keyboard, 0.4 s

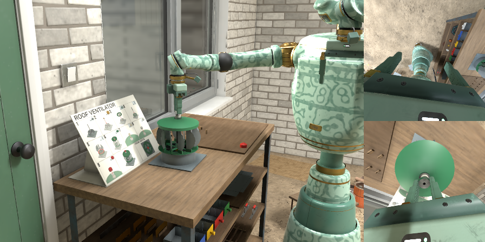R -17 387 1494, 0 100 1, 29 1 -96, 27. L 483 188 1067, 0 100 0, -87 0 50, 110. Base. Camera 621, 0 28 96, 100 0 0

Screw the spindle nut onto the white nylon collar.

R> e49 x27
